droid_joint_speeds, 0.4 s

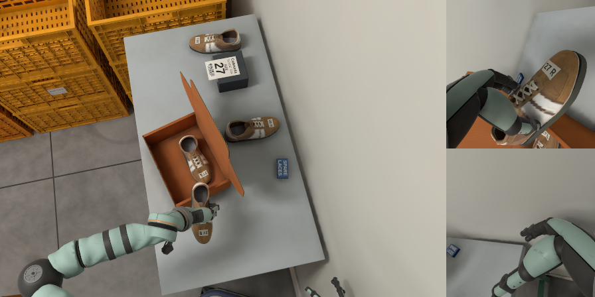R joints -19 15 -21 139 10 -77 138, 353 -172 146, 65 61 -46, 44 -79 -42, 81, tips 13 -10 103, 18 89 104, 3 90 105. L joints 46 71 -56 117 71 -50 -1, 465 215 174, 37 18 -91, -37 93 4, 44, tips 13 -10 105, 18 -68 105, 4 -67 105. Torso joints 329. Base. Camera 323 105 1266, 30 9 -95, 27 -96 0

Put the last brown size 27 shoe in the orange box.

[0.00, 0.00, 0.00, 0.00, 0.00, 0.00, 0.00, 0.00, 0.000, 0.000, 0.000, 0.000, 0.000, 0.000, 0.000, 0.000, 0.000, 0.02, -0.03, 0.05, -0.71, 0.41, 0.35, -0.38, 0.64, 0.000, 0.000, 0.000, 0.000, 0.000, 0.000, 0.000, 0.000, 0.000, 0.000, 0.000, 0.000, 0.000]
